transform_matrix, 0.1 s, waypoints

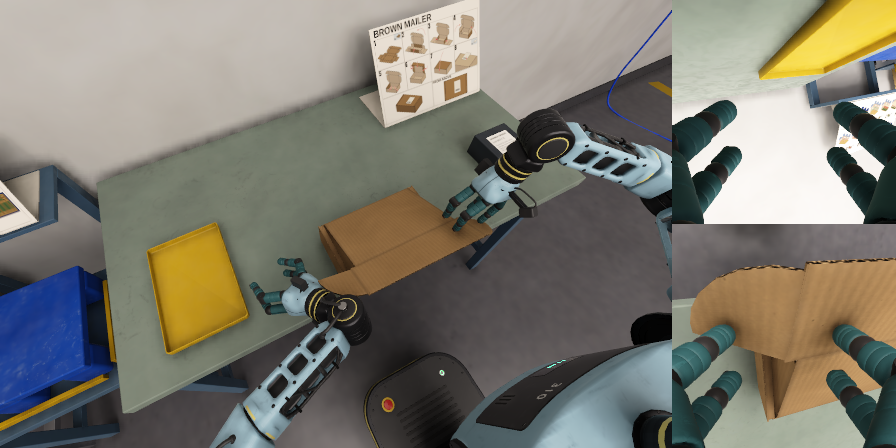R 422 -147 982, 3 31 -95, 0 95 31, 64, tips 19 -40 131, 19 40 131, -19 40 131, -19 -40 131. L 499 295 928, 78 47 -42, -42 88 20, 64, tips 18 41 131, 19 -39 131, -19 -40 131, -19 40 131. Base. Camera 226 251 1561, 46 -20 -87, -44 -90 -3
right matrix: -1.000 0.004 0.026 0.422 0.012 0.950 0.313 -0.147 -0.023 0.313 -0.949 0.982; gripper: 0.064; thumb: 0.019 -0.040 0.131; index: 0.019 0.040 0.131; middle: -0.019 0.040 0.131; ring: -0.019 -0.040 0.131
left matrix: -0.468 -0.423 0.776 0.499 -0.025 0.884 0.467 0.295 -0.883 0.199 -0.424 0.928; gripper: 0.064; thumb: 0.018 0.041 0.131; index: 0.019 -0.039 0.131; middle: -0.019 -0.040 0.131; ring: -0.019 0.040 0.131
base: 0.000 0.000 0.000

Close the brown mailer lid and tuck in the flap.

right matrix: -1.000 -0.001 0.023 0.411 0.006 0.947 0.323 -0.147 -0.022 0.323 -0.946 0.944; middle: -0.019 0.041 0.131; ring: -0.019 -0.041 0.131
left matrix: -0.715 -0.375 0.590 0.487 -0.218 0.921 0.322 0.297 -0.665 0.102 -0.740 0.926; index: 0.019 -0.040 0.131; ring: -0.019 0.041 0.131
